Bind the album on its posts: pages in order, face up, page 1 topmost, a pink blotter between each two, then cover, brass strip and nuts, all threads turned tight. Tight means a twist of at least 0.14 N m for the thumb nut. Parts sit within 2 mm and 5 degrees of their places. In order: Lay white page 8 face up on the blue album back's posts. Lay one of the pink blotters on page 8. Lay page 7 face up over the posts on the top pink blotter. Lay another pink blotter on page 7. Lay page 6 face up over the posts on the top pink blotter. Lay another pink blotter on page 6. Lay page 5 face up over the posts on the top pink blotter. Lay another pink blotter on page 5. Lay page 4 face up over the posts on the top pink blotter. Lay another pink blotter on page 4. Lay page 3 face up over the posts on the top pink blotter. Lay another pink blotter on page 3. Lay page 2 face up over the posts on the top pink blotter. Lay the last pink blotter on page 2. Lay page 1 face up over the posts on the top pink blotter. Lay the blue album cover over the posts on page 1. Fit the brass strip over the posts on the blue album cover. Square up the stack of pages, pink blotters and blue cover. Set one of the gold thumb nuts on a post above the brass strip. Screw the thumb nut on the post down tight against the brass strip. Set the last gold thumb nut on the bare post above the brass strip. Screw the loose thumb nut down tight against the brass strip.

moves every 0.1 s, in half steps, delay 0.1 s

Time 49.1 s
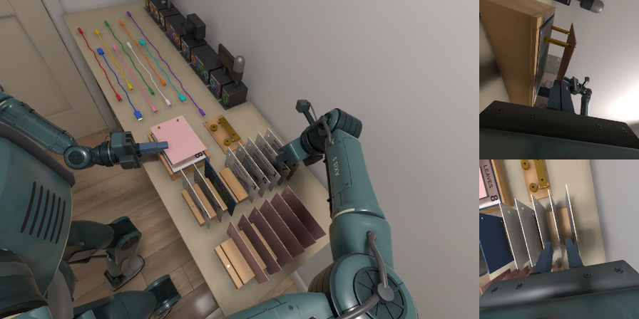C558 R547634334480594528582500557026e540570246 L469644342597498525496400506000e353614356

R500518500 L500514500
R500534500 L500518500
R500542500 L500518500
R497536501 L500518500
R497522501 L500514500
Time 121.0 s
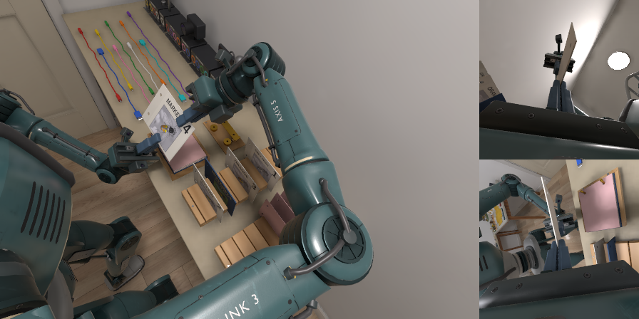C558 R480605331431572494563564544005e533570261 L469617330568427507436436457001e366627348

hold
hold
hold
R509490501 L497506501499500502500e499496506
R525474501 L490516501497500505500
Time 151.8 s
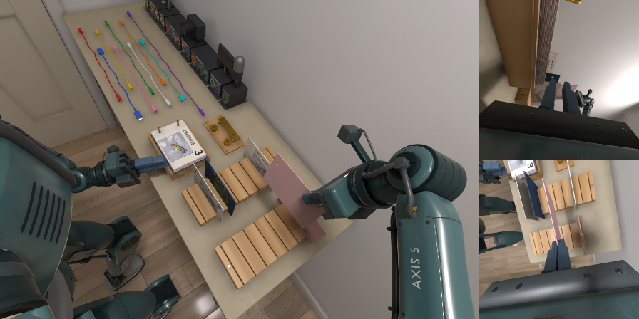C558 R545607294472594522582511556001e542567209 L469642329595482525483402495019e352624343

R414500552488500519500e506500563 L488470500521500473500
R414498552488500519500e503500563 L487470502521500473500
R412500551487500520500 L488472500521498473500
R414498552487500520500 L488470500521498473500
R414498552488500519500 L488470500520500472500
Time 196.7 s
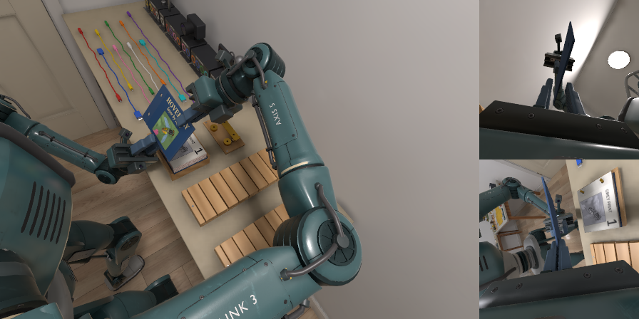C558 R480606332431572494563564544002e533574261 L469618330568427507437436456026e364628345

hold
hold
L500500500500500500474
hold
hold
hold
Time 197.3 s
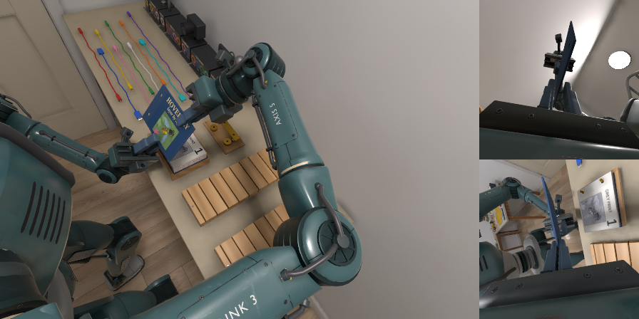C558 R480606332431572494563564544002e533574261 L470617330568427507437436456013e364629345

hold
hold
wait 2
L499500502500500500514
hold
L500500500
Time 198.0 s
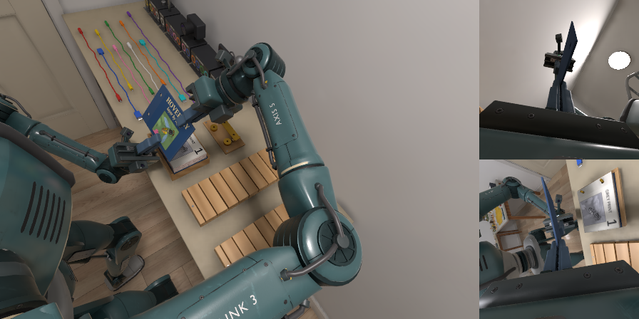C558 R480606332431572494563564544002e533574261 L469617330568427507437436457005e364628345

hold
L502498501
L505492503502500501500
L506492501502500501484
L504496500
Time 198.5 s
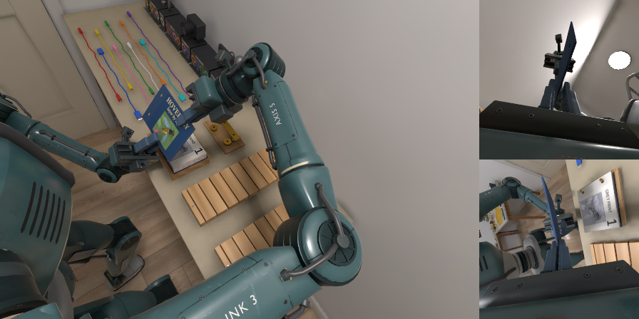C558 R480606332431572494563564544002e533574261 L470616331569428506437436456016e365628346

hold
hold
hold
hold
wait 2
R500500500498500499524
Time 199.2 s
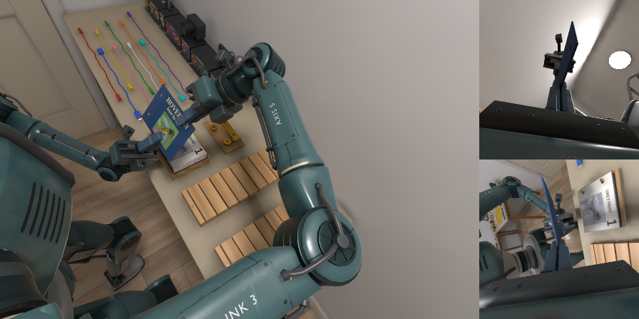C558 R480606332431572494563564544002e533574261 L470616331569428506437436456002e365628346

hold
hold
hold
hold
hold
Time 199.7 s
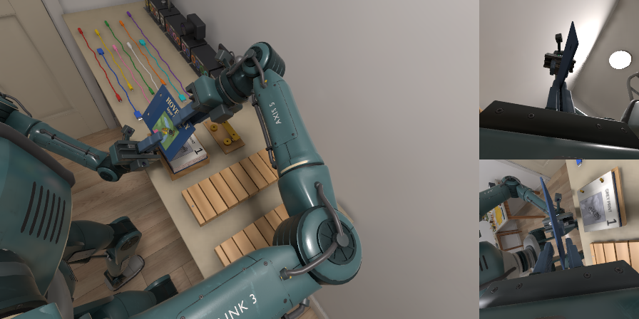C558 R480606332431572493563564544026e533574261 L471616331569428506437436456002e365628346

R509490501 L496506500499500502500
R527472502 L488516500498500503500
R529468502 L489522503493500507500
R518482502 L497524505486502515500
R509492501 L504526509482502522500
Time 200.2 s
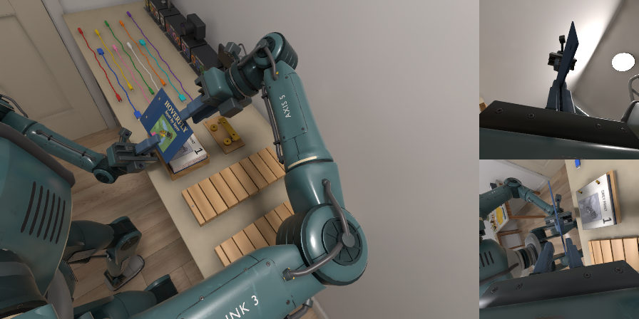C558 R484601332431572493563564544026e533572261 L469619331572431509440431459002e363628345

L505528510481500526500
R497502501 L505530510481500526500
R492506502 L507530511480500525500e480488502
R479518508502500497500 L507530511479500527500e482488503
R463534515503500492500 L505530510479500527500
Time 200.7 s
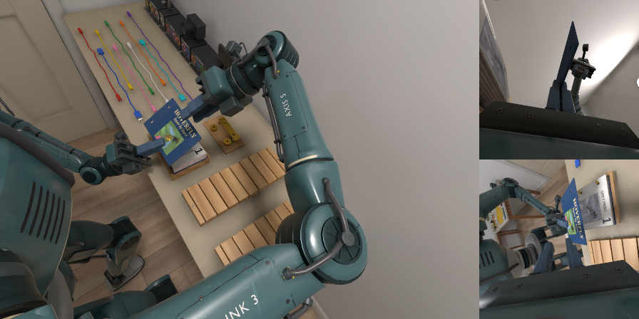C558 R484601333431572494563564544026e533571262 L471627334586453519458413475002e357625344

R445546520504498490500 L504530509479500527500
R434556523505496489500 L504530509479502527500
R430560525504498486500 L504532509479502527500
R429560524504498486500 L504532509480500525500
R430558525506498487500 L503528507481500523500
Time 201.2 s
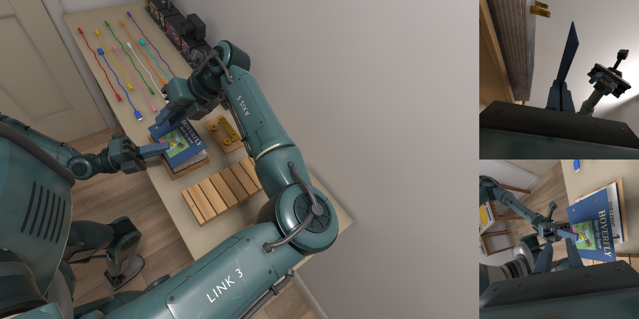C558 R467615338440580495569555547026e528575269 L472636336595481525482402494002e351623343

R436556524505498489500 L502522504485500521500e490496496
R448544520504498490500 L501516503489500514500
R464530513503500492500 L501508503
R481516507 L501504503499500502500
R494506501
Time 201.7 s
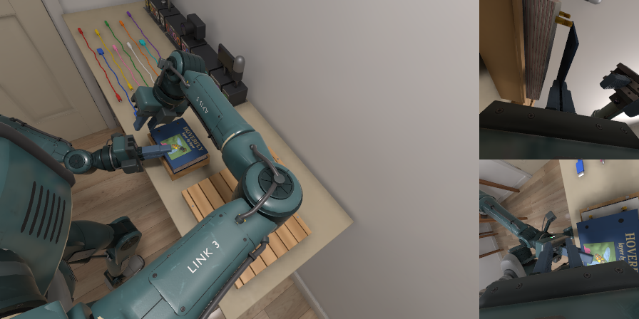C558 R453627343447585496573547550026e519578278 L472641337597497526495400505002e349622342

hold
hold
hold
R509500494500498496510 L497500505
R523504486502498489500 L495500511
R542508474502498482500 L496502514
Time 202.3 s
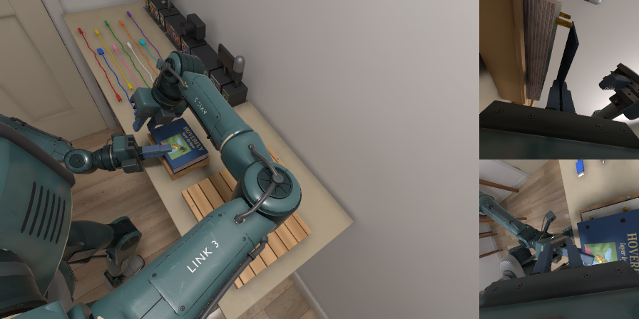C558 R453628343448586497573546550031e519578278 L472641338597497526495400505002e349622342

R558510463501496475500e530466474 L497502517
R568512455503496469500 L497502517
R571512454502496466500 L495504516
R573514454502496466500 L496510510
R573518454502496466500 L498514503
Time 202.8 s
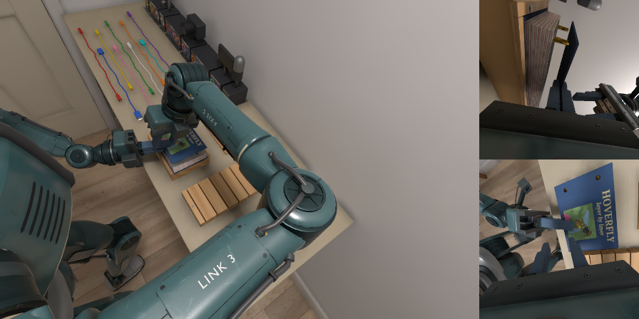C558 R469631333471596498580526554036e527570271 L471642342597497526495400505002e348619345

R568538455503496469500 L500514500
R559558461501496472500 L500508500
R543546472500498481500
R528524482500498488500 L500502500
R514510492500500493500
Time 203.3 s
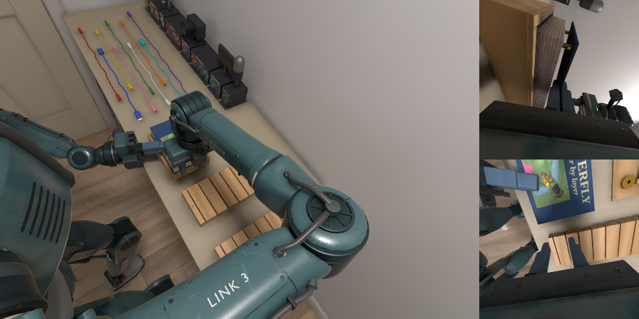C558 R486641322497600500582503556036e532567264 L471644343597497526495400505002e349620345

R504502498499500497500
hold
hold
L500498500500500500510
L500498500500500500507
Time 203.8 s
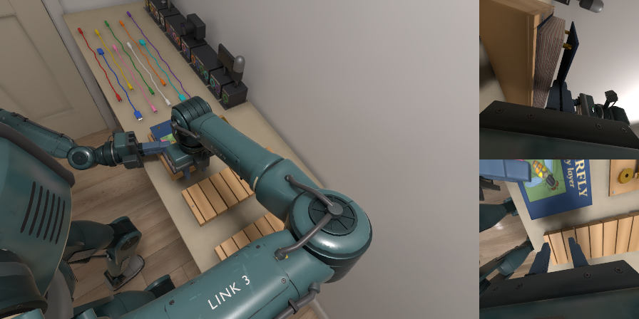C558 R488642321500600500582500557036e532567263 L471644343597497526495400505002e349620345

L500498500
hold
hold
L501500498
L501500494
L501500484
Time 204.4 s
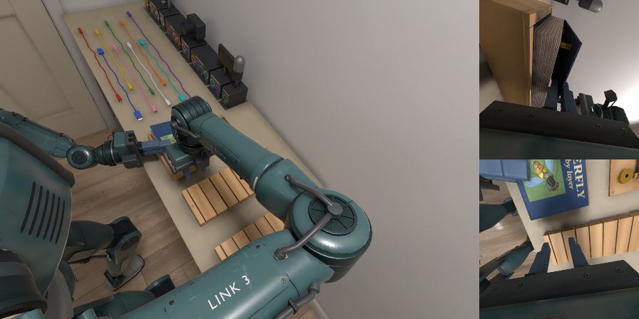C558 R488642321500600500582500557036e532567263 L471643343597497526495400505008e348620345

L499500471
L500498462
L500500455
L500500455
L498498468
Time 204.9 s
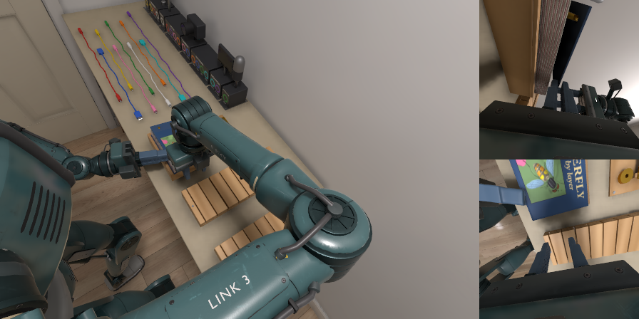C558 R488642321500600500582500557036e532567263 L471644333597497526496400505008e348622340

L495496485
L484490507
L469480528500500500540
L454470547500500500540
L446466556500500500540
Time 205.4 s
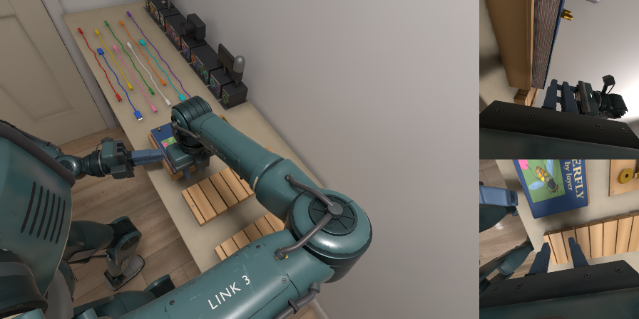C558 R488642321500600500582500557036e532567263 L466640334597497526496400505014e345620340

L447466559e469414565
L450466554
L464474539
L478484524
L490494513
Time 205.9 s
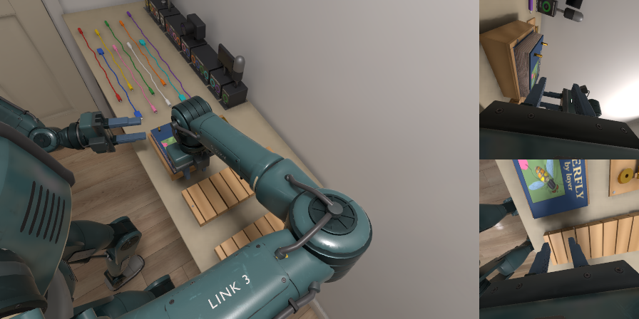C558 R488642321500600500582500557036e532567263 L453632347597497526496400505050e337599355

hold
L500500500500500500500
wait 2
B501504500
B502510500
B504517500
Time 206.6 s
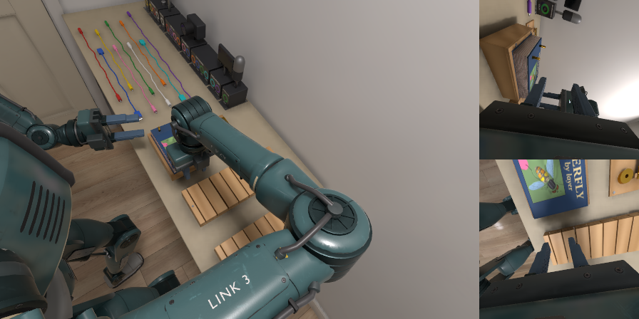C558 R488642321500600500582500557036e532567264 L452632349597497526496400505050e337596357

B505523500
B506528500
B507531500
B508533500
B507533500
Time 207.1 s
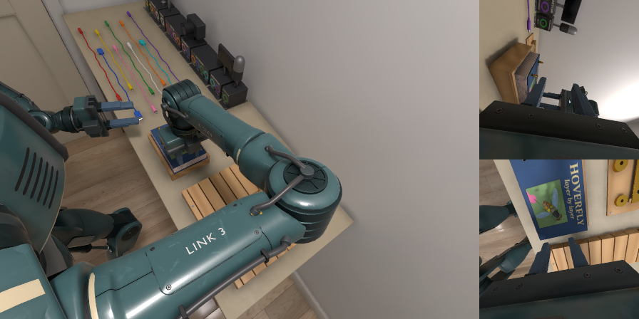C558 R481642333500600500582500557036e526567275 L445632360597497526496400505050e330596369

B507531500
B506527500
B505522500
B504517500
B502510500
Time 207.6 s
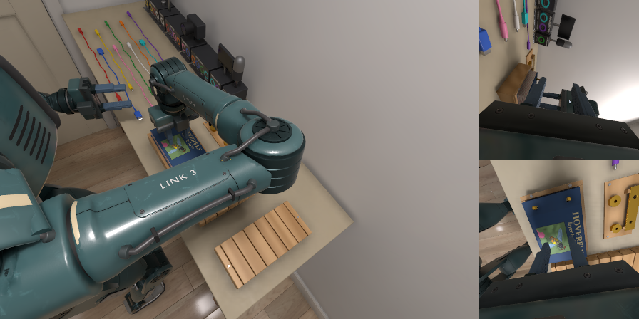C558 R473642348500600499582500557036e518567290 L438632375597497526496400505050e323596383

hold
hold
hold
hold
hold
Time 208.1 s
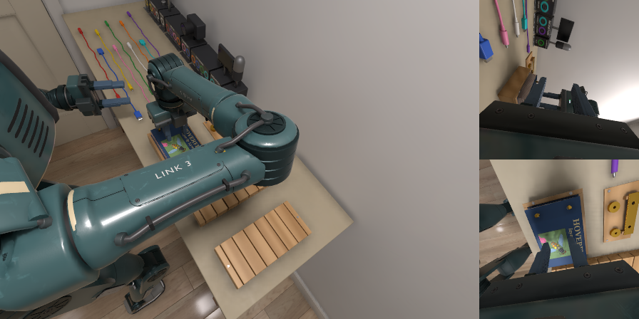C558 R472642350500600500582500557036e517567292 L436632377597497526496400505050e321596385

hold
R512500507
R527500517
R549500530
R568502542
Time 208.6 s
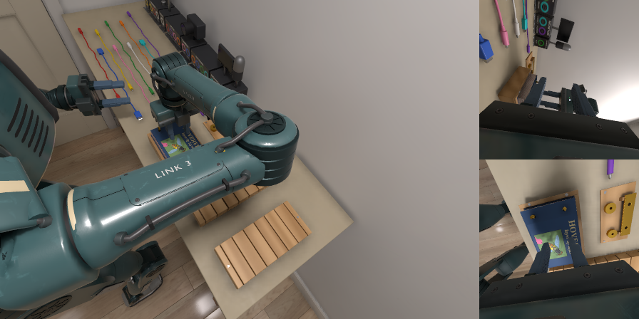C558 R475642352500600500582500557036e517567292 L436632377597497526496400505050e321596385

R580502549
R582500553
R584500554
R583504551
R577518547
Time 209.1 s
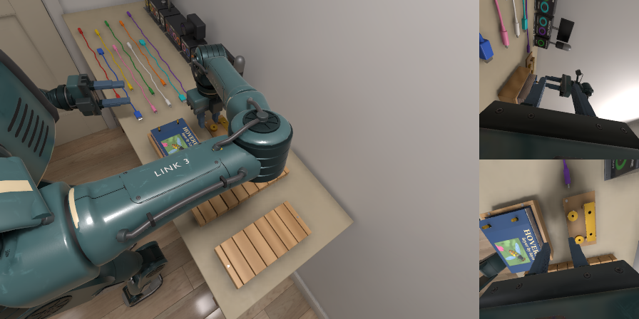C558 R499642367500600499582501557036e514570296 L436632377597497526496400505050e321596385

R565534543
R543548529
R522550514
R509532505
hold
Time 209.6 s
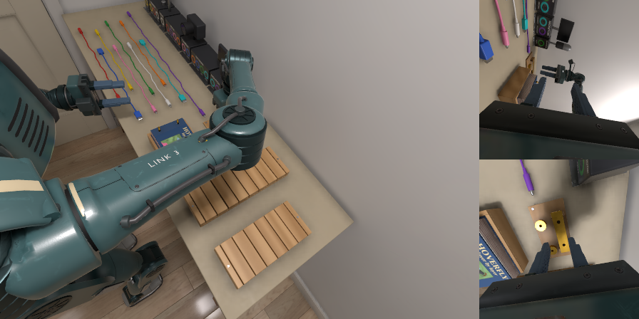C558 R511652375500600500582501557036e508577302 L436632377597497526496400505050e321596385

hold
hold
R500504500
R500510500
R499520502
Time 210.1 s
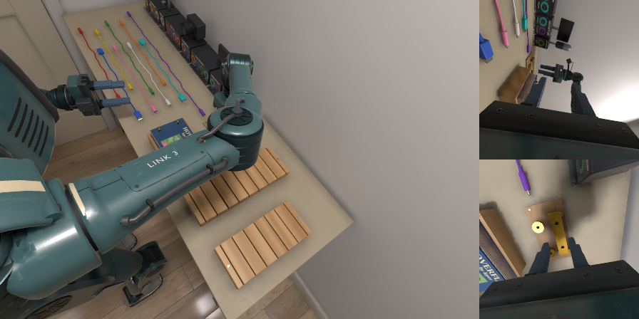C558 R511653375500600500582500557036e507578303 L436632377597497526496400505050e321596385

R500528504500502500500
R500532504
R501530503
R499522502
R500514500
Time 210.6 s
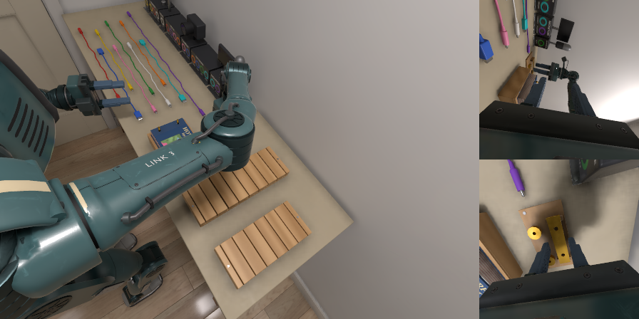C558 R511660376500600500583500556036e505582305 L436632377597497526496400505050e321596385

hold
hold
R500500500500500500464
hold
hold
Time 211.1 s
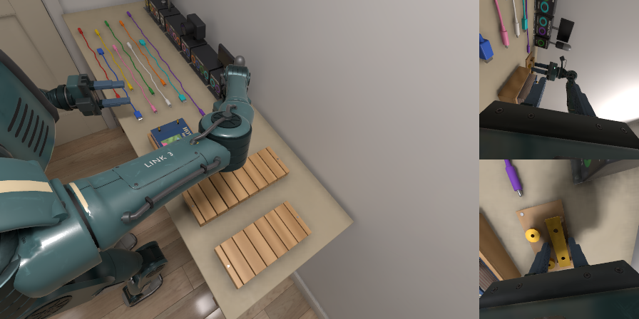C558 R511662376500600500583500556033e504583305 L436632377597497526496400505050e321596385

hold
hold
hold
R500486500
R500466500
R498440499500504500500
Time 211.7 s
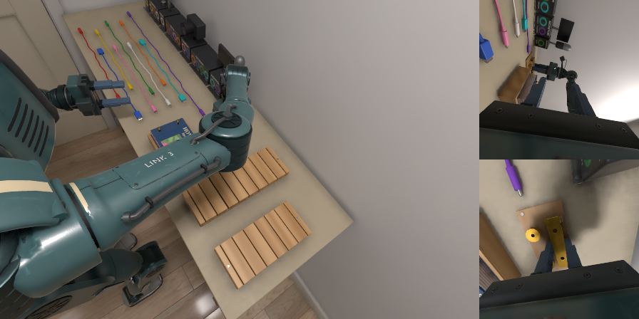C558 R511661376500600500583500556023e504582305 L436632377597497526496400505050e321596385

R492422497500508500500
R482426491500518500500
R472446488500526500500
R467472484500532500500
R466492483499536502500
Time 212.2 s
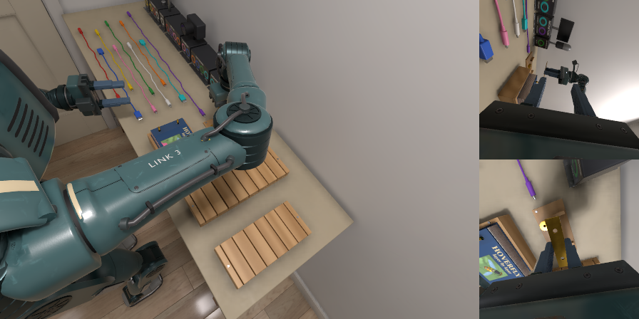C558 R508644374501600500589499545023e510572300 L436632377597497526496400505050e321596385

R467500482499536502500
R464500482500536500500
R464500482500536500500
R464500482500536500500e505490496
R464500482500536500500
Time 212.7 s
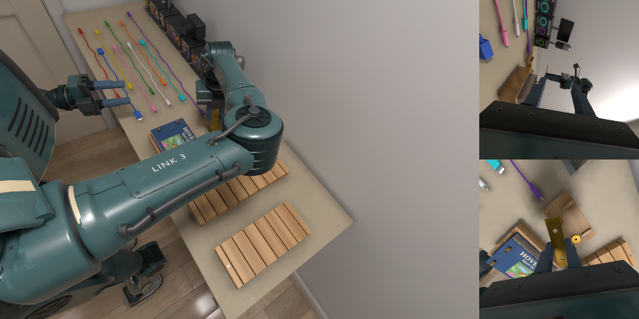C558 R498643369500600500599500512023e513570297 L436632377597497526496400505050e321596385

R464500482500536500500
R466500483500536500500
R466500483500536500500
R464500482500536500500
R464500482500536500500
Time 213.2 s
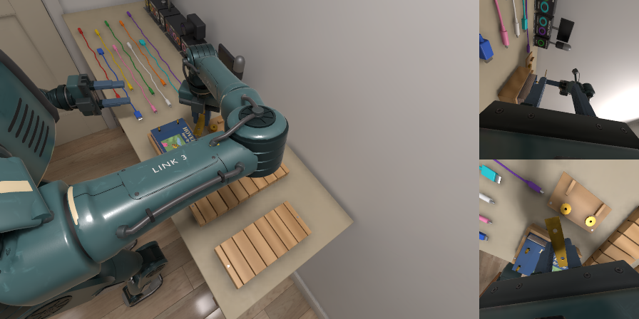C558 R488643364500600500598500478023e514569296 L436632377597497526496400505050e321596385

R464500482500536500500
R464500482500536500500
R464500482500536500500
R464500482499536502500
R464500482499536502500
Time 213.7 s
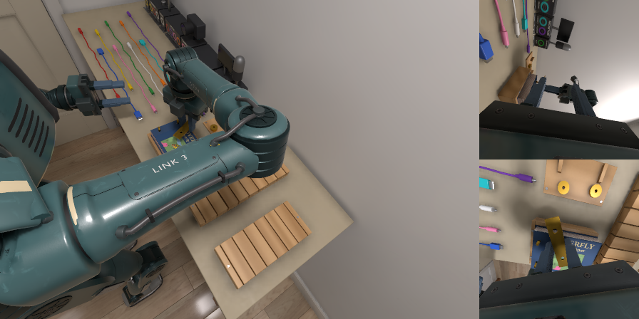C558 R478643359500600500584500446023e514568296 L436632377597497526496400505050e321596385

R464500482500536500500
R466500483498534499500
R469500486498532499500
R477500488500524500500
R486500492500514500500
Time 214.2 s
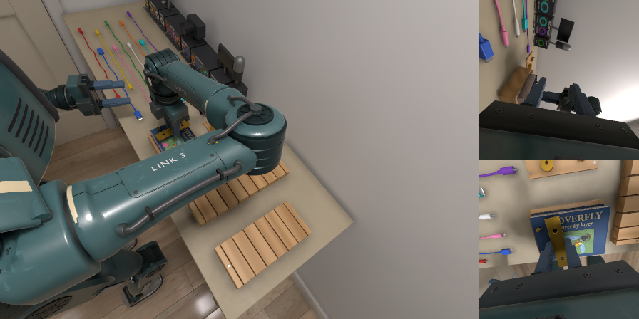C558 R469643354500600500562500422023e513569297 L436632377597497526496400505050e321596385

R493500496500508500500
hold
hold
hold
R497500508
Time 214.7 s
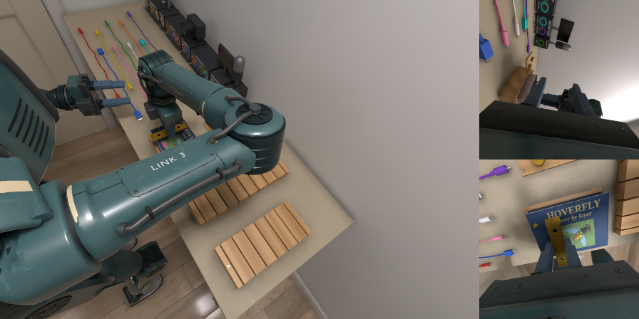C558 R467643353500600500556500417023e513569297 L436632377597497526496400505050e321596385

R498502515
R495502523
R493502526500502500500
R494502529
R493502526
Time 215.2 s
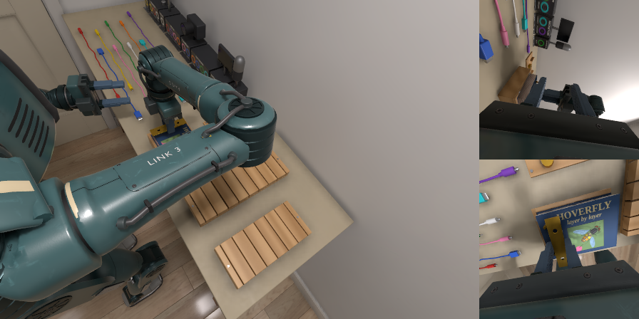C558 R465644358500600499555500417023e511570300 L436632377597497526496400505050e321596385

R496504518
R498508511
R498508503
R500506500
R500504500
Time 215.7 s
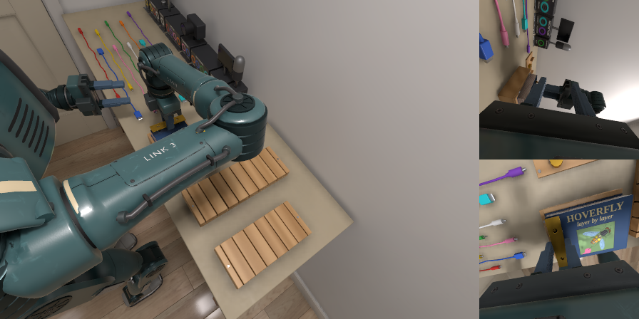C558 R464646362500600500555500417023e508571303 L436632377597497526496400505050e321596385

hold
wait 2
R500502500
R500504500
R500506500
R500506500
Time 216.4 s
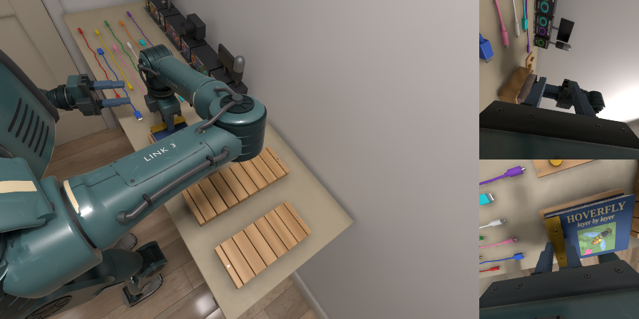C558 R464647362500600500555500417023e508572304 L436632377597497526496400505050e321596385

R500506500
R500506500
hold
hold
hold
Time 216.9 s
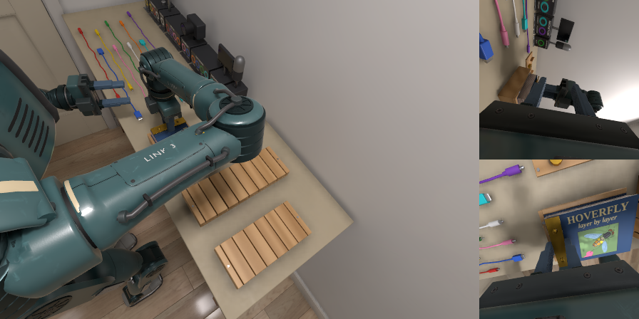C558 R464648362500600500555500417023e508573304 L436632377597497526496400505050e321596385

R500500500500502500513
hold
hold
hold
R501490498500494500540e504484498
R502472497500486500540
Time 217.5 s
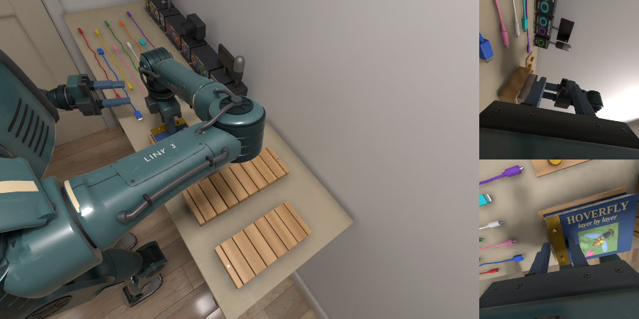C558 R464648362500600500555500416036e508573304 L436632377597497526496400505050e321596385

R504468493500472500540
R507484488500456500540
R511498483500444500540
R513500482500438500538
R511500483500436500500
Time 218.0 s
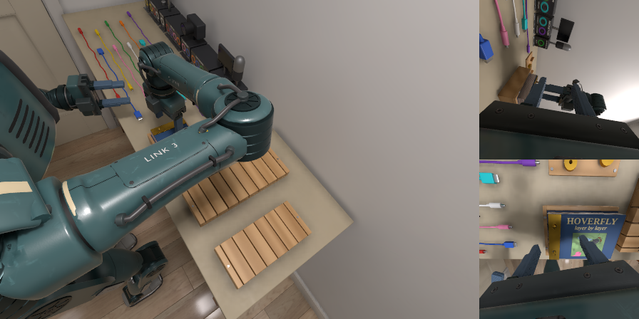C558 R466643359500600500579500438081e510568301 L436632377597497526496400505050e321596385

R511500483500436500500
R511500483499436502500
R513500482499436502500
R513500482500436500500
R511500483500436500500
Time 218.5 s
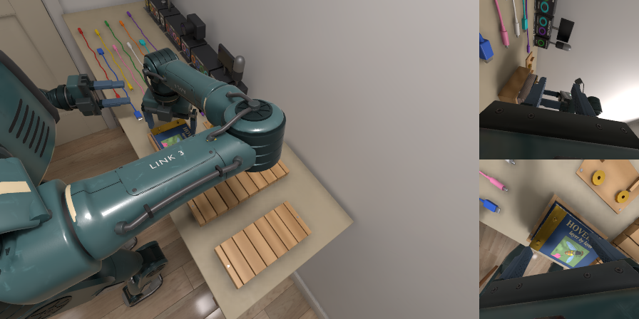C558 R469643355500600500600500495110e513567297 L436632377597497526496400505050e321596385

R511500483500438500500
R511500483500440500500
R508500486500450500500
R505500491500466500500
R503500495500482500500
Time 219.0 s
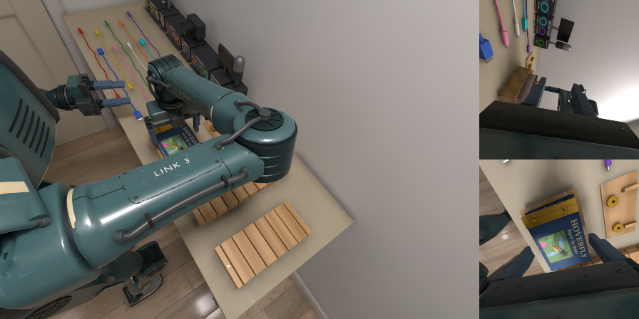C558 R472643350500600501587500549110e516566293 L436632377597497526496400505050e321596385

hold
R500500500500498500500
hold
hold
R501510498
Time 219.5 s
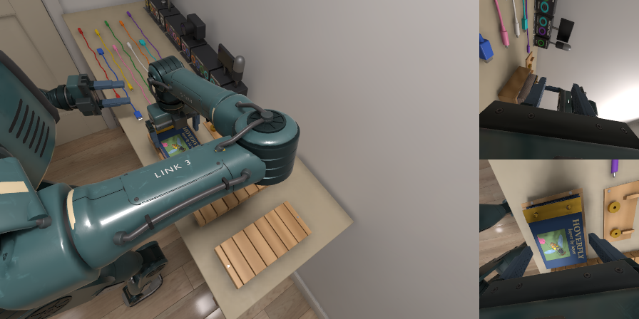C558 R473643350500600501582500557110e517566292 L436632377597497526496400505050e321596385

R504520498
R504526498497502501500
R502526497
R499522497500500500500e499502502
R501518498e500500500
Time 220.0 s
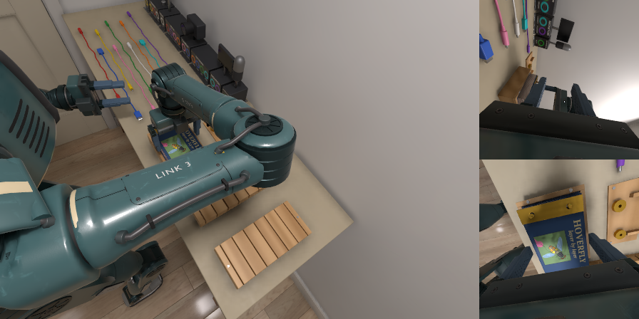C558 R473648349500600499583500556110e516569292 L436632377597497526496400505050e321596385

R502516501e500506500
R500518500
R500512500
R500508500
hold
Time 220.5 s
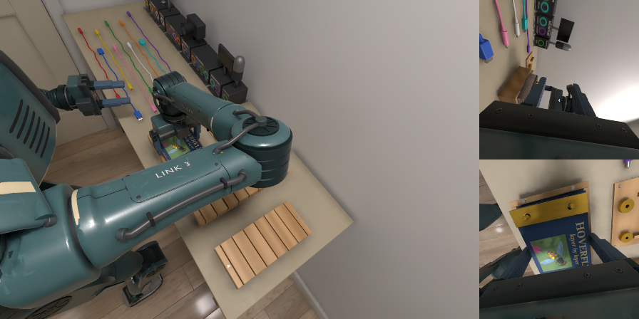C558 R473653349500600500583500556110e516571293 L436632377597497526496400505050e321597385

hold
hold
R500500500500500500497
R500500500500500500496
hold
R500500500500500500497
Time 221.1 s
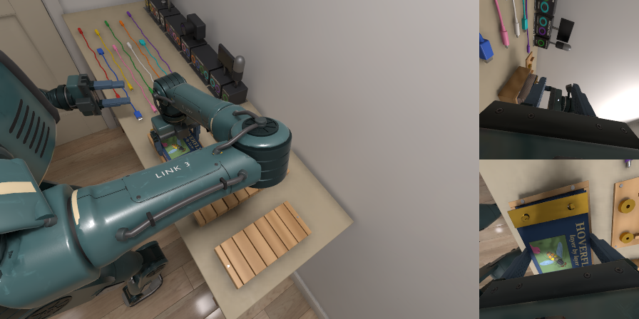C558 R473653349500600500583500556106e516571293 L436632377597497526496400505050e321597385

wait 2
R500500500500500500496
R499500502500500500509
R500500504
R500500507
R500500507
R500500507
